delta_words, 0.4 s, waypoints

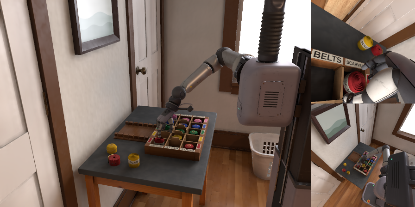R 34 588 1128, 1 100 0, -80 1 -60, 38, tips 13 4 104, 12 74 105, 5 36 61, -8 33 55. Base. Camera 679, -1 36 93, 100 2 0

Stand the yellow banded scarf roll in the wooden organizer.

R left 137 down 1 near 122 ccw 27 close 1t500500500i501500500m500500501r500500501 B500500500
